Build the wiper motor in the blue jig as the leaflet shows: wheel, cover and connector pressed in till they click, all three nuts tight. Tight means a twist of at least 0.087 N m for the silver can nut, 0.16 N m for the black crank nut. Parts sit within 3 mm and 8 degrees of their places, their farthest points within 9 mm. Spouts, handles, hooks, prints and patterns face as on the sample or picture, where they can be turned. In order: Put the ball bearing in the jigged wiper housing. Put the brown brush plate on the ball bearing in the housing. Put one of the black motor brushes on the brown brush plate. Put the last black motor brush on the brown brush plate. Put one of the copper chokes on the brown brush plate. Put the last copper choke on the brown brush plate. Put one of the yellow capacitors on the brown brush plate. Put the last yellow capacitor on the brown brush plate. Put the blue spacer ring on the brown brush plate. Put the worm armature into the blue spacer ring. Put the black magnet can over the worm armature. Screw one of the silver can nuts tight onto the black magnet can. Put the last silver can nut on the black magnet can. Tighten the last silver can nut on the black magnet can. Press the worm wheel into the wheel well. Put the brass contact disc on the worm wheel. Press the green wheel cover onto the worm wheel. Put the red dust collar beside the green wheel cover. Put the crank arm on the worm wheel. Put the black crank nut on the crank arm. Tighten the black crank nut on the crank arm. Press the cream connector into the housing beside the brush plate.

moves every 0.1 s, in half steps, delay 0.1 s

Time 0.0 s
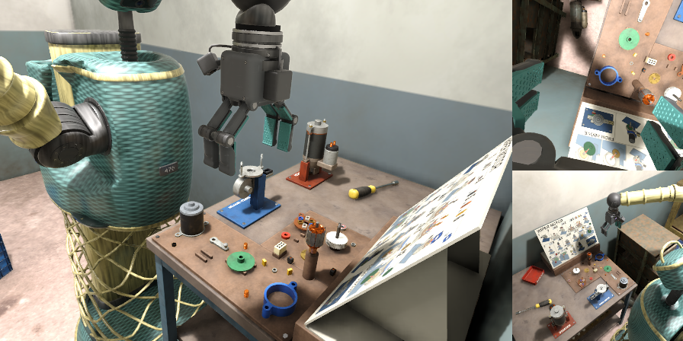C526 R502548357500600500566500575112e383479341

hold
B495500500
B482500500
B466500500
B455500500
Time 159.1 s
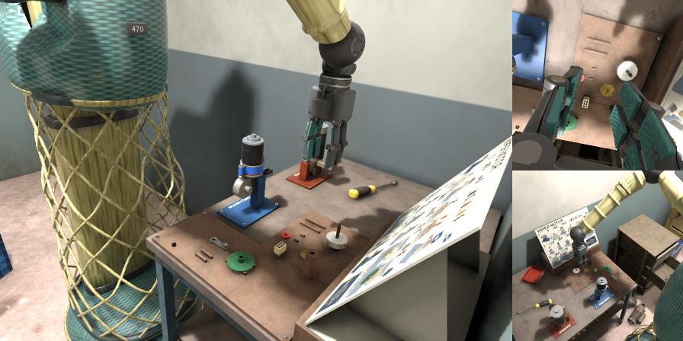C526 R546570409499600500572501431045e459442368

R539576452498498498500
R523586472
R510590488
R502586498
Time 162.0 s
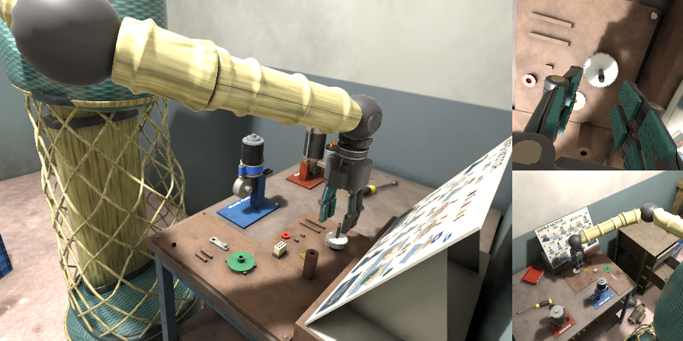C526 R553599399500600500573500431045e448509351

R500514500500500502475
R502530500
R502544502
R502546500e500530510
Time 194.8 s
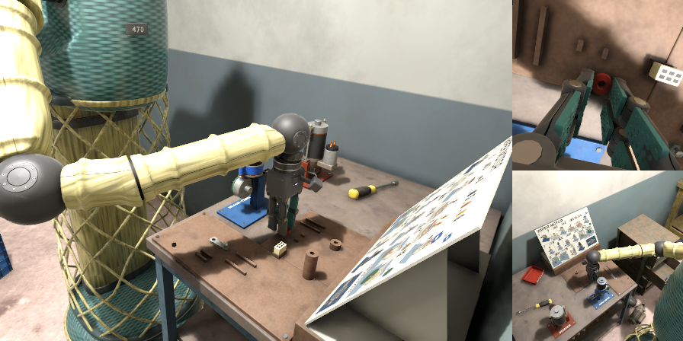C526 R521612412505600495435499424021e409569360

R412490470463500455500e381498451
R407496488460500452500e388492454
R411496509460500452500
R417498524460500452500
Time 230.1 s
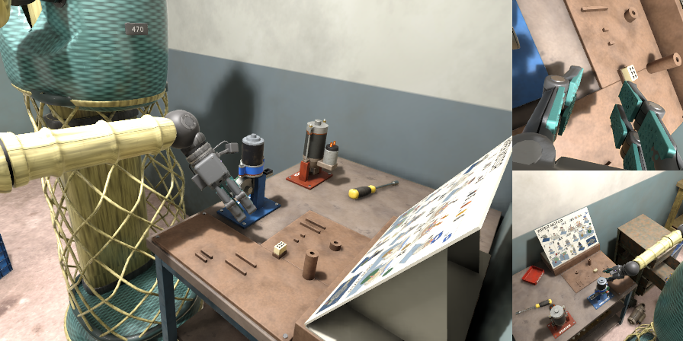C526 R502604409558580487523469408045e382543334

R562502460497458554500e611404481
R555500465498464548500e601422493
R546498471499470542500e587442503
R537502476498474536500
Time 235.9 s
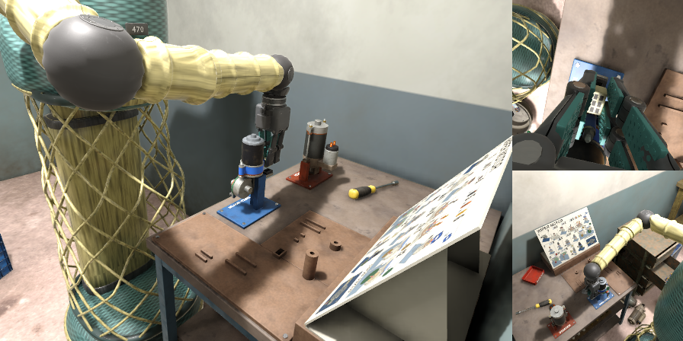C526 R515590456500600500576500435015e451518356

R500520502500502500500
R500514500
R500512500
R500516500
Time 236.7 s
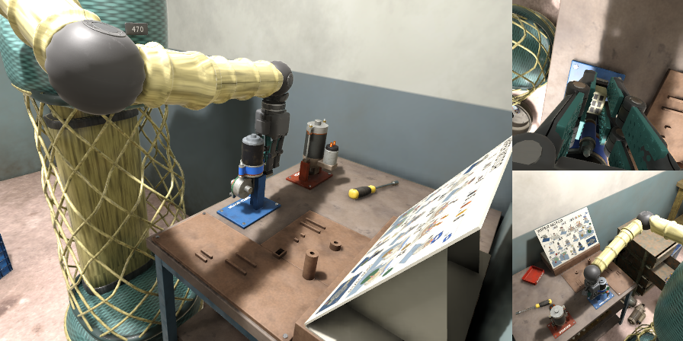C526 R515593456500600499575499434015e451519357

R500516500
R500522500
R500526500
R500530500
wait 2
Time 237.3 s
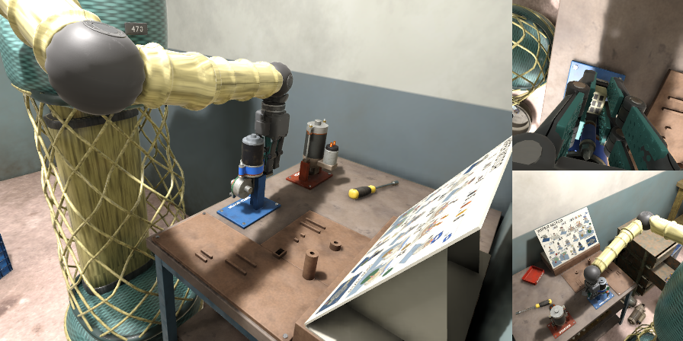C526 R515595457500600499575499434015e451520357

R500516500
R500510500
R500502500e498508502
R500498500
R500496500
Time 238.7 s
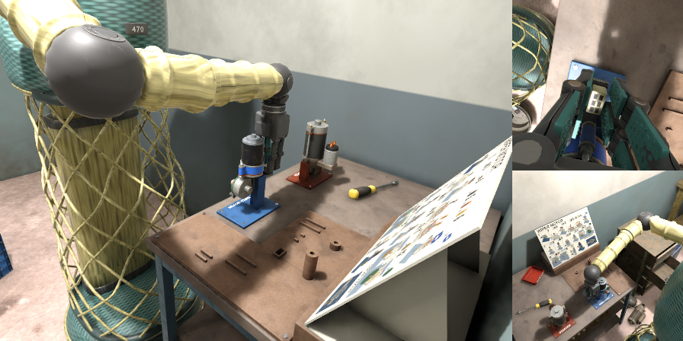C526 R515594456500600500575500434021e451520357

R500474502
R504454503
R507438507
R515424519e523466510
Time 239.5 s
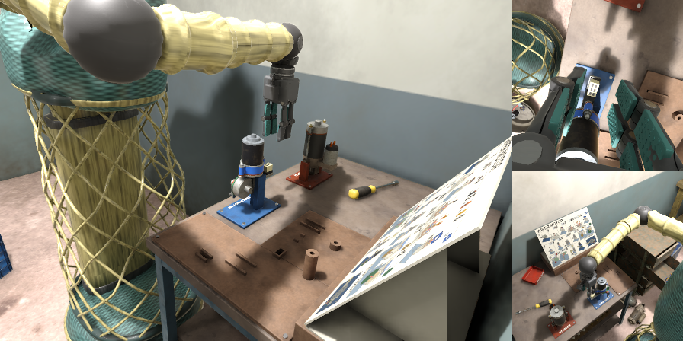C526 R521568462500600500575500434062e458507360

R507464509500500500518e511482508
R503484505
R502496502
hold
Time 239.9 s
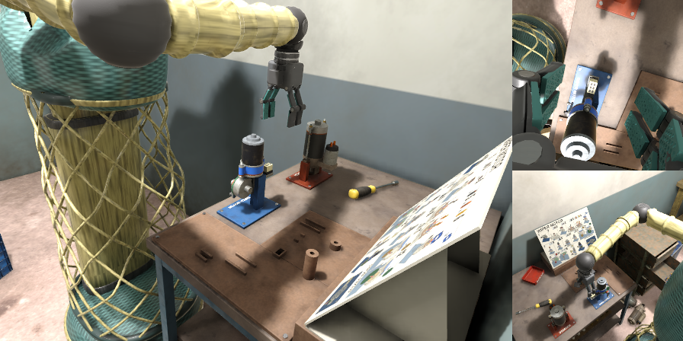C526 R522563464500600499575500434080e460504361

hold
hold
hold
hold
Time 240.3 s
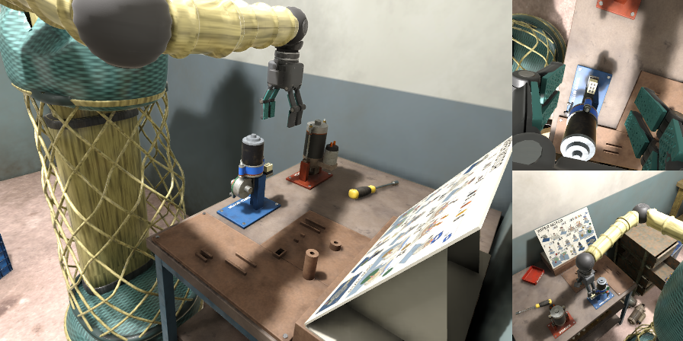C526 R522563463500600500575500434080e460504361

hold
hold
hold
hold
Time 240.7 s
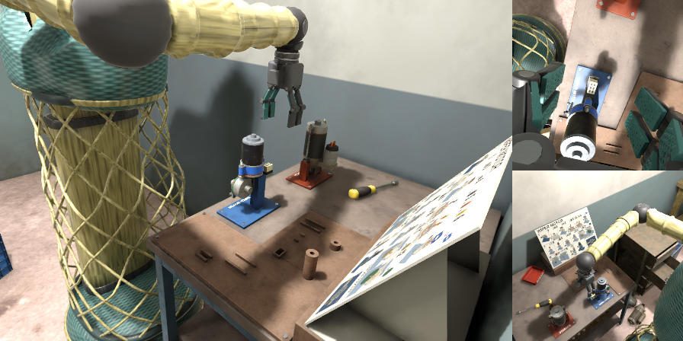C526 R522563464500600500575500434080e460504361

done
